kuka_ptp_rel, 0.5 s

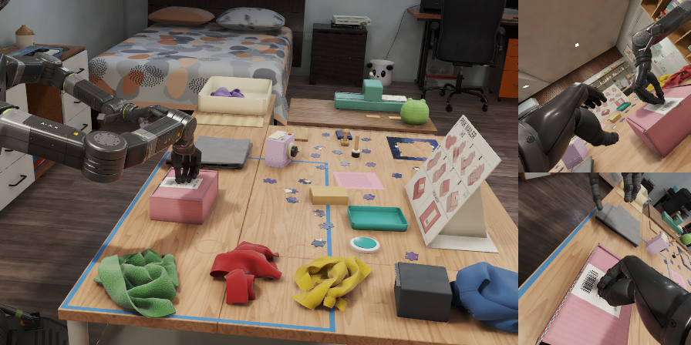R joints 80 26 -78 77 89 -60 -19, 561 -36 828, -8 -2 -100, 41 91 -5, 0, tips 15 41 124, 21 50 125, 5 49 124, -13 51 121, -27 53 110. L joints 76 64 -94 105 68 18 7, 549 154 908, 54 -58 -61, -42 45 -79, 67, tips 15 -6 125, 21 -88 126, 4 -87 126, -12 -88 121, -27 -86 110. Torso joints 229. Base. Camera 266 -1718 1523, 29 89 -37, 96 -29 4

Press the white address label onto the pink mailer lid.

R: PTP_REL {A1 0.35, A2 1.25, A3 -0.70, A4 5.16, A5 -1.71, A6 0.30, A7 4.65}
L: PTP_REL {A1 -0.08, A2 0.02, A3 -0.01, A4 0.01, A5 0.01, A6 0.07, A7 -0.06}
L: GRIP(66.8)
